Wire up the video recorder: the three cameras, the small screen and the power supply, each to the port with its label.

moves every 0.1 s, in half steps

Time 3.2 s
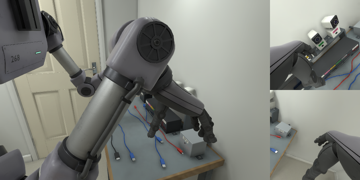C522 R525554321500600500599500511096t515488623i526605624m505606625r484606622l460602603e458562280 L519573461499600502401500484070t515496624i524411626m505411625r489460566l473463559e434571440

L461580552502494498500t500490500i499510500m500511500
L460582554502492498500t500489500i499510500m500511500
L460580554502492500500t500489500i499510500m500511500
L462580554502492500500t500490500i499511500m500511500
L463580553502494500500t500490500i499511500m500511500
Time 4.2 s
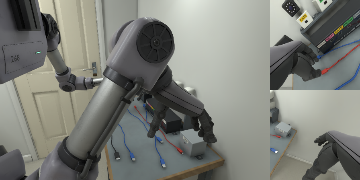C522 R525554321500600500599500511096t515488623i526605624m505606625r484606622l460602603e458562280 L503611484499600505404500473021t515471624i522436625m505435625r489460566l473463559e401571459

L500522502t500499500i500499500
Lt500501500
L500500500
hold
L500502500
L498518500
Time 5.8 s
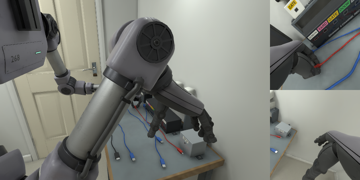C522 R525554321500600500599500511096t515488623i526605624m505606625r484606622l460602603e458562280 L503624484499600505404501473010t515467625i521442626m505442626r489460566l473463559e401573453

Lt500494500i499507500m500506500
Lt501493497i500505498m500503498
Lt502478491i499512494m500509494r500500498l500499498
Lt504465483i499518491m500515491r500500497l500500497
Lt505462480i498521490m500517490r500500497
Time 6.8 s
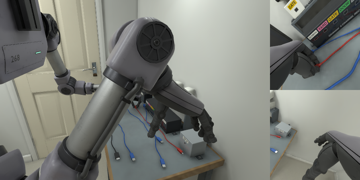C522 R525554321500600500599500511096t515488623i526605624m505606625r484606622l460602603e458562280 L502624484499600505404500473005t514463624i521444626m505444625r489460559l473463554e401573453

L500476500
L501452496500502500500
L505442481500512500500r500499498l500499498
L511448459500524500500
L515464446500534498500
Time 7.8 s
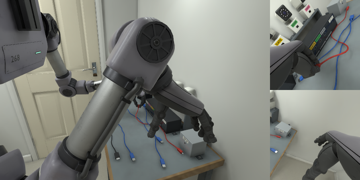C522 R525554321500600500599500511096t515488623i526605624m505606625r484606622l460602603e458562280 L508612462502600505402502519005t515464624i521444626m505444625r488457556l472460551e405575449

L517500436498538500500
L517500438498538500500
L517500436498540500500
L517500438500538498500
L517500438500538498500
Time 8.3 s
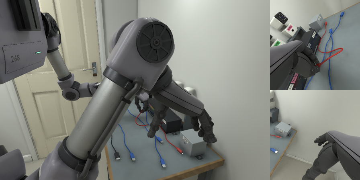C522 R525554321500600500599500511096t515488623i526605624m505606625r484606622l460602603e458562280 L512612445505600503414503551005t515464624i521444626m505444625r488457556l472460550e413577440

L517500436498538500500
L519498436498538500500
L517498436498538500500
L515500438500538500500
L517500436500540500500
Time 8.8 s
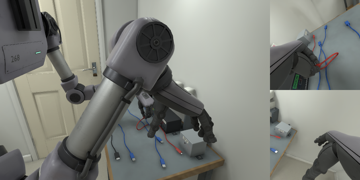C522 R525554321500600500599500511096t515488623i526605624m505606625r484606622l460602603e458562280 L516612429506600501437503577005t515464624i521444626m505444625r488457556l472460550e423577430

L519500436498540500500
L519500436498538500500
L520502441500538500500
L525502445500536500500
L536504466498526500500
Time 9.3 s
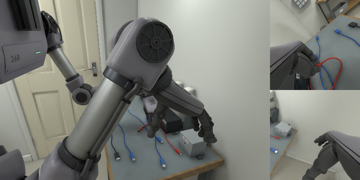C522 R525554321500600500599500511096t515488623i526605624m505606625r484606622l460602603e458562280 L522612413506600498466504594005t515464624i521444626m505444625r488457556l472460550e436573420

L547508488498514500500
L546510504500506500500
L537510508
L521506508
hold
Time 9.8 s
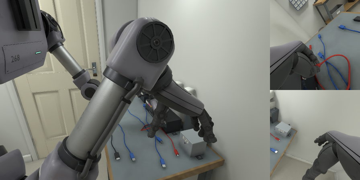C522 R525554321500600500599500511096t515488623i526605624m505606625r484606622l460602603e458562280 L531615414506600497470504595005t515464624i521444626m505444625r488457556l472460550e447567421

hold
hold
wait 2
L506500501502502500500
L512500500506506503500
L516498501
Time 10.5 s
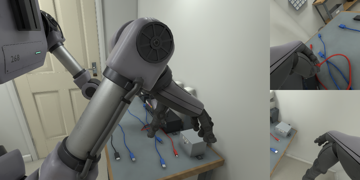C522 R525554321500600500599500511096t515488623i526605624m505606625r484606622l460602603e458562280 L532615414505600499472502596005t515464624i521444626m505444625r488457556l472460550e449566421

L514498502
L510500504502500500500
L508502503
L506500501
L503500505
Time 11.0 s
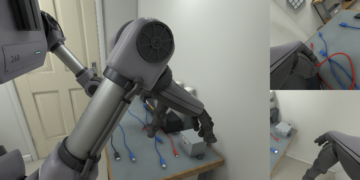C522 R525554321500600500599500511096t515488623i526605624m505606625r484606622l460602603e458562280 L535615415504600501473501596005t515464624i521444626m505444625r488457556l472460550e452564421

L503498507
L503498507
L503500505500500500500
L504500501t505464481i498523488
hold
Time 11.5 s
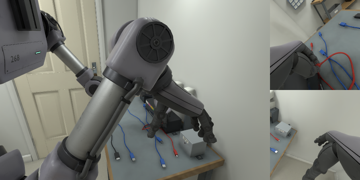C522 R525554321500600500599500511096t515488623i526605624m505606625r484606622l460602603e458562280 L535615415504600500473501596005t515463624i521444626m505444625r488457556l472460550e452563421

hold
hold
L504498503500500498500
L506498503501502496500
L508498503
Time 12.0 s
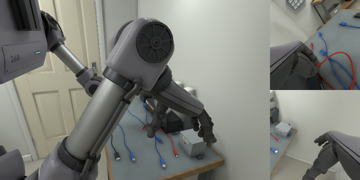C522 R525554321500600500599500511096t515488623i526605624m505606625r484606622l460602603e458562280 L535615415505600501474501597005t515464624i521444626m505444625r488457556l472460550e452563421

L510500502
L510500504
L509500506
L511498508
L511496510
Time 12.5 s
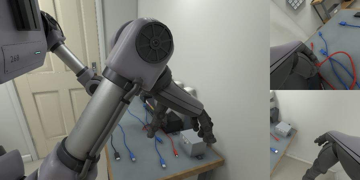C522 R525554321500600500599500511096t515488623i526605624m505606625r484606622l460602603e458562280 L536615415505600500474501597004t516463624i521444626m505444625r488457556l472460550e453563422

L512494510
L513494508
L513496506
L511498508
L511498508
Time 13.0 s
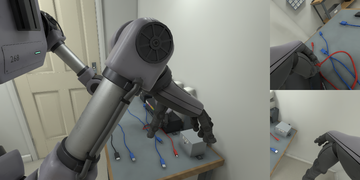C522 R525554321500600500599500511096t515488623i526605624m505606625r484606622l460602603e458562280 L537615416505600500474501597004t516463624i521444626m505444625r488457556l472460550e454562422

hold
hold
L504498503
L498500498
L496500497
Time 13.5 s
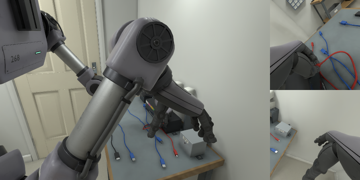C522 R525554321500600500599500511096t515488623i526605624m505606625r484606622l460602603e458562280 L537615416506600501474501597004t515464624i521444626m505444625r488457556l472460550e453563422

L496500497t503472487i499518492m500513493
Lt501490497i500506498m500505498
L500500500500500500500t501500500i500499500m500499500
Lt501500500
L500498500t501500500i500499500m500499500
L492482497i500499500
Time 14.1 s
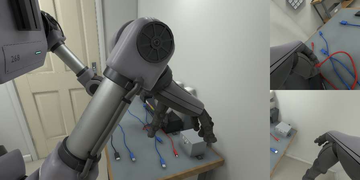C522 R525554321500600500599500511096t515488623i526605624m505606625r484606622l460602603e458562280 L537615416506600501474501596009t515466625i521442626m505442625r488457556l472460550e453563421

L481462495t500502499i500497499m500497499
L455448488500498500500t500506499i501493499m500494499r500501503l500501503
L433444487502494498500i501493500m500492500r500501505l500501504
L432446505505484497500t500504501r500501505l500501504
L446450529505472493500r500501505l500501505
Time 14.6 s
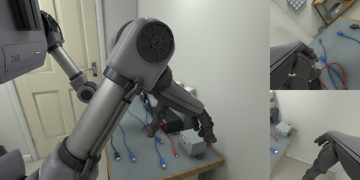C522 R525554321500600500599500511096t515488623i526605624m505606625r484606622l460602603e458562280 L527604414507600502471500596021t515471624i522435625m505435625r488458560l473461554e441570418

L463456551508464491500t500504500i500496500m500496500r500501505l500501504
L473464554508462491500t500507500i501493500m500493500r500501504l500501504
L481468554508462491500t500510500i501490500m500490500r500501502
L482468556508462491500t500508500i501492500m500492500
L483470554508462491500t500505500
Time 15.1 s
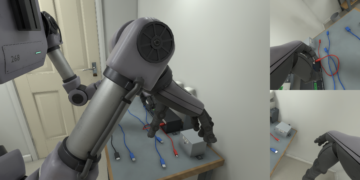C522 R525554321500600500599500511096t515488623i526605624m505606625r484606622l460602603e458562280 L518592428514598513439498579042t515481624i523424626m505424625r489460566l473462559e429575422

L484474556507462493500
L486480557507462493500
L488484561505462493500
L490490561503460494500
L493496564501460496500
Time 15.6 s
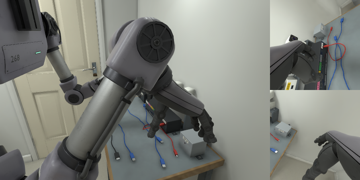C522 R525554321500600500599500511096t515488623i526605624m505606625r484606622l460602603e458562280 L515587443513597522416499554046t515483624i523423626m505423625r489460566l473462560e421577429

L495504564499460496500
L497512564498460498500
L499518565496462499500
L503522563494462499500
L505530568492462499500
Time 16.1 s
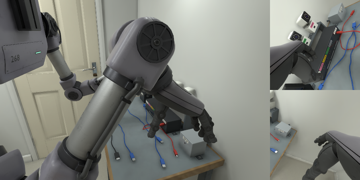C522 R525554321500600500599500511096t515488623i526605624m505606625r484606622l460602603e458562280 L514590459507597523403502525046t515483624i523423626m505423625r489460566l473462560e416576440

L507534564492462499500
L509538566490462500500
L509540566490462500500
L509540566490464500500
L509542564490464500500
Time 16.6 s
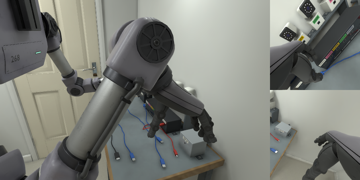C522 R525554321500600500599500511096t515488623i526605624m505606625r484606622l460602603e458562280 L516600477500599514401502487046t515483624i523423626m505423625r489460566l473462560e416573450

L508546562492464501500
L507548554494468499500
L505546533496480499500
L502538514498492500500
L500524502
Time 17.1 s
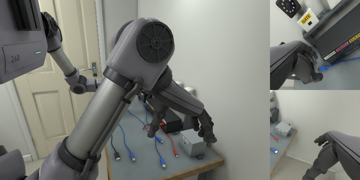C522 R525554321500600500599500511096t515488623i526605624m505606625r484606622l460602603e458562280 L517612488497600508406500466046t515483624i523423626m505423625r489460566l473462560e419572452

L500510500
hold
hold
L498520500
L498540502
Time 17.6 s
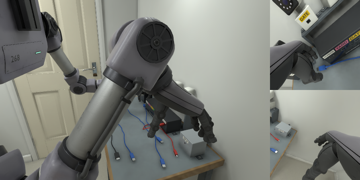C522 R525554321500600500599500511096t515488623i526605624m505606625r484606622l460602603e458562280 L518613488498600508406500466046t515483624i523423626m505423625r489460566l473462560e419572451

L498546500
L500538500
L500530500
L498522502t500497500i500502500m500501500
L496514499t500494500i500505500m500505500
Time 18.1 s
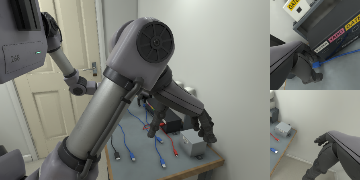C522 R525554321500600500599500511096t515488623i526605624m505606625r484606622l460602603e458562280 L517623489497600508406500466045t515483624i523423626m505423625r489460566l473462560e419573449

L494504497t500494500i500505500m500508500
L490500496t500495500i499505500m500505500
L490500496t500496500i499505500m500505500
L490500496t500497499i500503499m500502499
L492500497t501484496i499508498m500508498r500500498l500500498
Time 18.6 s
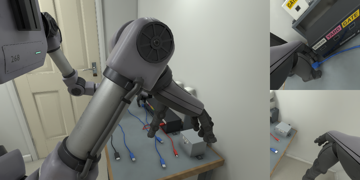C522 R525554321500600500599500511096t515488623i526605624m505606625r484606622l460602603e458562280 L515624488497600508406500466029t515475624i522431625m505431625r489460566l473462560e417574449

L490500498t500499500i500501500m500502500r500500501l500500501
L492500499t500492498i500504499m500504499r500500499l500500499
L498496498500504500500t499507502i500498501m500498501r500500501l500500501
L508492499500506498500
hold
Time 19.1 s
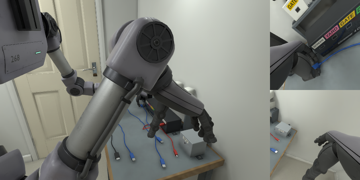C522 R525554321500600500599500511096t515488623i526605624m505606625r484606622l460602603e458562280 L514624487498600508406501467021t515470623i522434625m505434624r489460565l473462559e415574449

L504498501
hold
hold
L500504502
L499508504500498500500t500497500i500502500m500501500
L499508504t500494500i500505500m500504500
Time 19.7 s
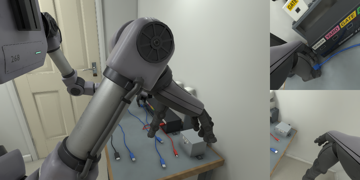C522 R525554321500600500599500511096t515488623i526605624m505606625r484606622l460602603e458562280 L515624488498600508405501468025t515473625i522433625m505433625r489460566l473462560e416573450

Lt500494500
L500502500t500495500i500505500m500504500
Lt500495500i500505500m500504500
Lt500495500i500505500m500504500
Lt500496500m500505500
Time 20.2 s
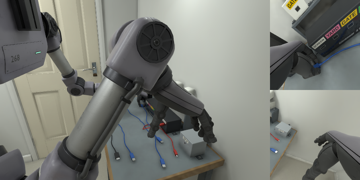C522 R525554321500600500599500511096t515488623i526605624m505606625r484606622l460602603e458562280 L515624488498600508405501467013t514468625i522440626m505439625r489460566l473462560e416573449

Lt501491498i500504499m500503499
L498502500t503476491i499511496m500509496r500500498l500500498
Lt505464482i499517492m500515492r500500497
L498500500t506461479i498520491m500517490r500500497l500500497
Li498522490m500519490r500500497
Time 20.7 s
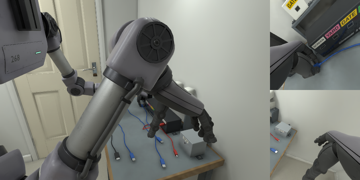C522 R525554321500600500599500511096t515488623i526605624m505606625r484606622l460602603e458562280 L515624488498600508405501467009t514464624i522441625m505440625r489460563l473462557e416574449

Lt506463481r500500497l500500498
Lr500500497l500500498
Lr500499497l500500498
L502496500
L500472500r500499498l500499498
